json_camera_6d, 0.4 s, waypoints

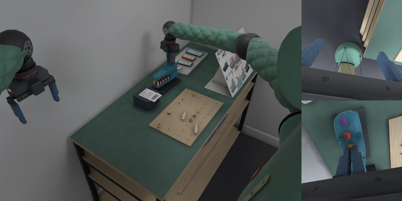R 117 -252 1583, 2 77 64, 77 40 -50, 5. L -341 23 778, 4 76 64, 58 -54 61, 110. Base. Camera 1007, -4 -76 -65
{"right": {"position": [0.117, -0.252, 1.583], "rotation": [0.641, -0.502, 0.580, 0.767, 0.399, -0.502], "gripper": 0.005}, "left": {"position": [-0.341, 0.023, 0.778], "rotation": [-0.811, -0.354, 0.466, 0.584, -0.539, 0.607], "gripper": 0.110}, "base": [0.000, 0.000, 0.000]}

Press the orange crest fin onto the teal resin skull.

{"right": {"position": [0.117, -0.250, 1.583], "rotation": [0.641, -0.502, 0.580, 0.767, 0.399, -0.502], "gripper": 0.000}, "left": {"position": [-0.342, 0.023, 0.778], "rotation": [-0.811, -0.354, 0.466, 0.584, -0.540, 0.606], "gripper": 0.110}, "base": [0.000, 0.000, 0.000]}
